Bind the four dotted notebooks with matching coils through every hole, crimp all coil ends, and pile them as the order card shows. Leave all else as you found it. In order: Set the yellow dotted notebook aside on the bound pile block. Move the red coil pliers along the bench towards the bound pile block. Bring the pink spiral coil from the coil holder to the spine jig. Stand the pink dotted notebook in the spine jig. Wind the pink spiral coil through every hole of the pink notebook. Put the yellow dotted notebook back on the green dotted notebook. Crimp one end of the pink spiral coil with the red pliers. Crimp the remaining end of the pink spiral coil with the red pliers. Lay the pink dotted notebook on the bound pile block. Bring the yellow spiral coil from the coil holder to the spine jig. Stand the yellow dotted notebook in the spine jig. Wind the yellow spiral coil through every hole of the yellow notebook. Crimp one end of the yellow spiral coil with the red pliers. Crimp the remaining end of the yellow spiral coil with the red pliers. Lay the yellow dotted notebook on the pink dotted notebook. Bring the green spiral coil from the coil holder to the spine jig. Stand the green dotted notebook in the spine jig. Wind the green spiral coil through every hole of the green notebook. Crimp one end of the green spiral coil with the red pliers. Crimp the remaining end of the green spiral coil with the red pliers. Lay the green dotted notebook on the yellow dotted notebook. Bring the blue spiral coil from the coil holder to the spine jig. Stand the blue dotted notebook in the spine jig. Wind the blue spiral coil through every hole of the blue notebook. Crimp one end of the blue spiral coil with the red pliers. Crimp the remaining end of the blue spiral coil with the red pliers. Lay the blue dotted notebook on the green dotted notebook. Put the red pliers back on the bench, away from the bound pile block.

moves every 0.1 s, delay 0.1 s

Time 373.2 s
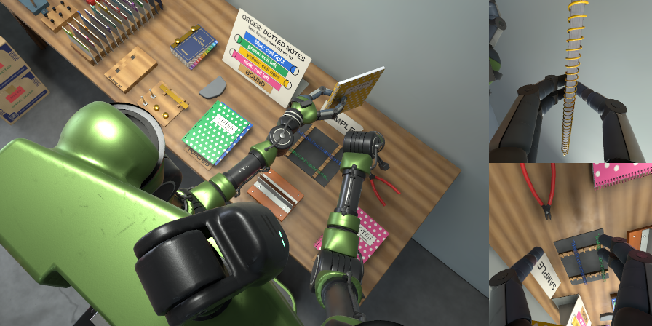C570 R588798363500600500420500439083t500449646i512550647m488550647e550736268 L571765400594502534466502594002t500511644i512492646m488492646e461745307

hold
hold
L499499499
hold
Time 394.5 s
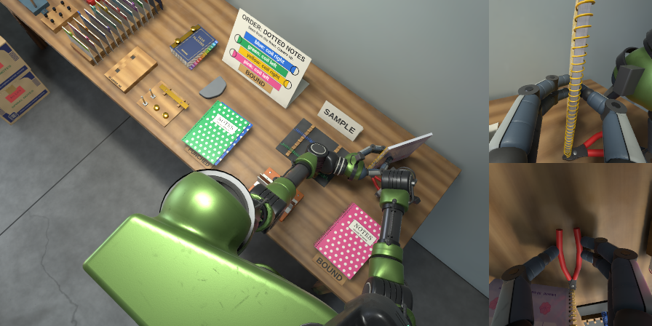C570 R619830346498600498421498439033t500474644i512524646m488523646e582754255 L614807369595500532532504405002t500512645i512493645m488493645e510757313

Rt500495500i500504500m500504500
Rt500485501i500515500m500516500
Rt500473501i500526500m500527499
Rt500469500i500529499m500523500
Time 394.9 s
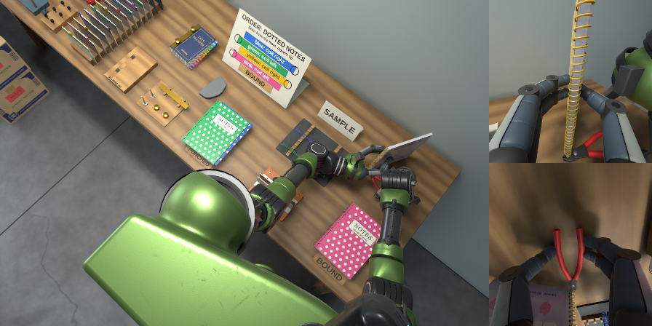C570 R619830346498600498421498439050t500465644i512533646m488532647e582754255 L614807369595500532532504405002t500512645i512493645m488493645e510757313

Rt500473498i500520499m500513500
Rt500482497i500505500
Rt500495499i500496501
Rt500506502
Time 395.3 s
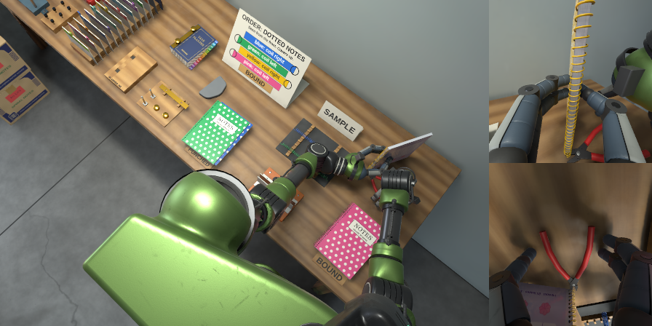C570 R619830346498600498421498439101t500434643i512555646m488550647e582754255 L614807369595500532532503405002t500512645i512493645m488493645e510757313

Rt500511502
Rt500510502
Rt500507501
Rt500503501
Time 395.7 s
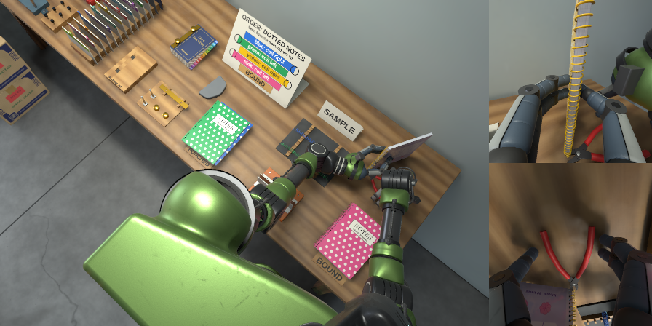C570 R619830346498600498421498439090t500443645i512551647m488550647e582754255 L614807369595500532532504405002t500512645i512493645m488493645e510757313

Rm500499500
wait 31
Lt500480490m500516492
hold
hold
L499490499
L499483499
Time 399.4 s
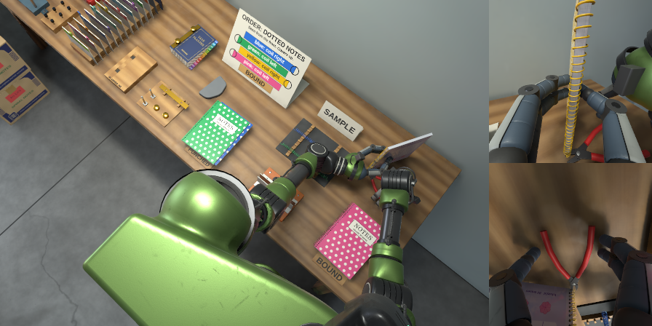C570 R619829346499600499421498439088t500444646i512551647m488549647e582754255 L614807369595500532532503405002t500512645i512493645m488493645e510758312

L499483499
hold
hold
hold
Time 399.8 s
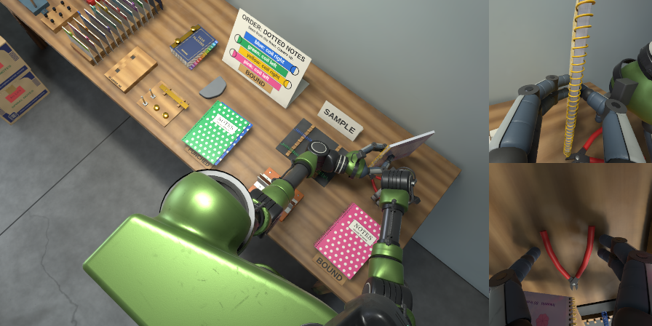C570 R619829346499600499421498439088t500444646i512551647m488549647e582754255 L613803369595500532532504405002t500512645i512493645m488493645e507759310

hold
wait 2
R499487499 L496486504
R500475497m500499500 L492475507500500501500
R503465490501501501500t500501500 L490469501499496509500
